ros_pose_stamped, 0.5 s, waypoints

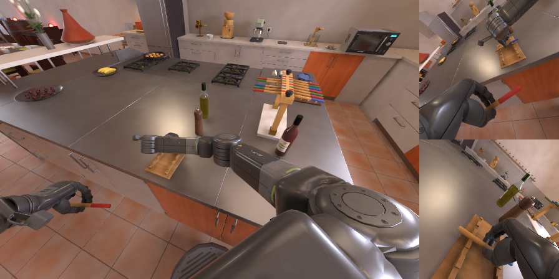R 609 -105 30, 13 -15 -98, 64 -74 19, 7, tips 15 36 124, 24 58 126, 6 58 125, -10 40 62, -21 40 56. L 402 239 140, 0 0 -100, -86 50 0, 7, tips 15 -36 124, 24 -58 125, 6 -58 125, -10 -43 55, -22 -42 51. Base. Head -28 45. Camera 64 -36 604, 62 -33 -71, -47 -88 0
right_pose: {position: {x: 0.6086, y: -0.1046, z: 0.0302}, orientation: {x: 0.933, y: 0.347, z: 0.035, w: 0.091}}
right_gripper: {position: 0.0071}
right_thumb: {thumb_x: 0.0149, thumb_y: 0.0359, thumb_z: 0.1241}
right_index: {index_x: 0.0237, index_y: 0.0580, index_z: 0.1257}
right_middle: {middle_x: 0.0058, middle_y: 0.0582, middle_z: 0.1254}
right_ring: {ring_x: -0.0097, ring_y: 0.0402, ring_z: 0.0623}
right_little: {little_x: -0.0210, little_y: 0.0396, little_z: 0.0558}
left_pose: {position: {x: 0.4018, y: 0.2390, z: 0.1404}, orientation: {x: 0.498, y: -0.867, z: 0.000, w: 0.000}}
left_gripper: {position: 0.0074}
left_thumb: {thumb_x: 0.0149, thumb_y: -0.0357, thumb_z: 0.1240}
left_index: {index_x: 0.0236, index_y: -0.0580, index_z: 0.1251}
left_middle: {middle_x: 0.0062, middle_y: -0.0582, middle_z: 0.1248}
left_ring: {ring_x: -0.0098, ring_y: -0.0429, ring_z: 0.0555}
left_little: {little_x: -0.0218, little_y: -0.0420, little_z: 0.0507}
base: {forward: 0.0000, left: 0.0000, turn_left: 0.000}
head: {pan: -0.492, tilt: 0.786}

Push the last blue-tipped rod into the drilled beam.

right_pose: {position: {x: 0.6080, y: -0.1066, z: 0.0469}, orientation: {x: 0.933, y: 0.347, z: 0.036, w: 0.091}}
right_gripper: {position: 0.0000}
right_thumb: {thumb_x: 0.0160, thumb_y: 0.0478, thumb_z: 0.1201}
right_index: {index_x: 0.0220, index_y: 0.0499, index_z: 0.1230}
right_middle: {middle_x: 0.0054, middle_y: 0.0522, middle_z: 0.1229}
right_ring: {ring_x: -0.0096, ring_y: 0.0412, ring_z: 0.0573}
right_little: {little_x: -0.0209, little_y: 0.0403, little_z: 0.0522}
left_pose: {position: {x: 0.4017, y: 0.2390, z: 0.1405}, orientation: {x: 0.498, y: -0.867, z: 0.000, w: 0.000}}
left_gripper: {position: 0.0000}
left_thumb: {thumb_x: 0.0160, thumb_y: -0.0469, thumb_z: 0.1206}
left_index: {index_x: 0.0232, index_y: -0.0517, index_z: 0.1228}
left_middle: {middle_x: 0.0056, middle_y: -0.0524, middle_z: 0.1220}
left_ring: {ring_x: -0.0101, ring_y: -0.0424, ring_z: 0.0560}
left_little: {little_x: -0.0214, little_y: -0.0420, little_z: 0.0507}
base: {forward: -0.0002, left: -0.0001, turn_left: 0.000}
head: {pan: -0.490, tilt: 0.786}
